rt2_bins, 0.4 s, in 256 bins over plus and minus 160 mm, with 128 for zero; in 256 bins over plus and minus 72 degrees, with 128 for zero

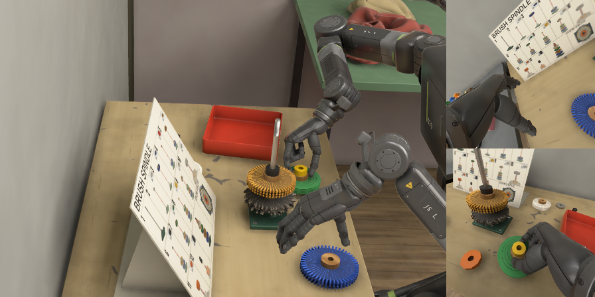R 399 -59 40, -1 50 -87, 100 0 -1, 21, tips 15 22 124, 15 71 125, 6 45 63, -10 42 56, -22 42 51. L 453 401 185, 0 0 -100, -100 0 0, 96, tips 15 12 123, 21 -106 124, 4 -106 125, -13 -107 122, -28 -104 102. Base. Camera 724 1479 1027, -7 -85 -51, -100 5 6

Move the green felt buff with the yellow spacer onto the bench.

0 128 128 125 128 128 128 194 127 114 131 126 142 131 128 128 128 128 128 128 128 128 128 128 128 128 128 128 128 0 128 128 128 128 128 128 128 128 128 128 128 128 128 128 128 128 128 128
